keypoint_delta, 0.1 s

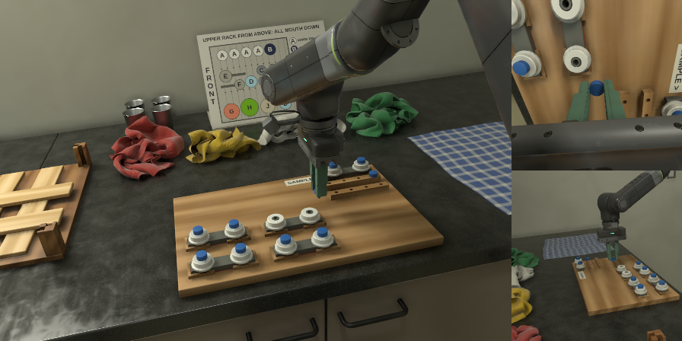R 90 434 717, 1 100 0, -20 0 98, 17. Base. Camera 1375, -4 48 88, 100 8 0

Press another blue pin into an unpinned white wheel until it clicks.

R447500472495499518502499484 B500500500
